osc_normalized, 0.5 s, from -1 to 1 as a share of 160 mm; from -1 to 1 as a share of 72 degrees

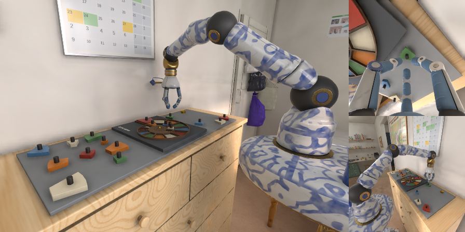R 622 9 78, -1 1 -100, 18 -98 -1, 23, tips 0 -20 146, 17 10 147, -17 9 147. Base. Camera 26 662 266, 63 -73 -27, -75 -66 2

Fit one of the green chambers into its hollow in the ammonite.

[-0.003, 0.002, -0.032, 0.000, 0.000, 0.000, 0.67, 0.000, 0.000, 0.000, 0.000, 0.000, 0.000, 0.000, 0.000, 0.000, 0.000, 0.000, 0.000]
